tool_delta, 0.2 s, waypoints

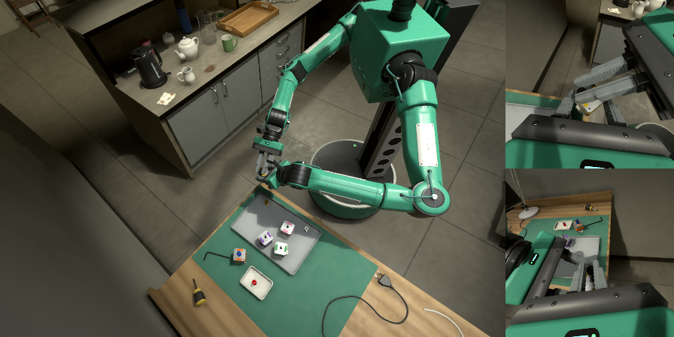R -47 785 544, -36 56 -75, -90 1 44, 15. L -37 821 552, -59 62 51, 65 0 76, 54. Camera 1735, -8 81 57, 100 10 0

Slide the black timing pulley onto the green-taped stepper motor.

R524499484501501501485 L497493495505500496490
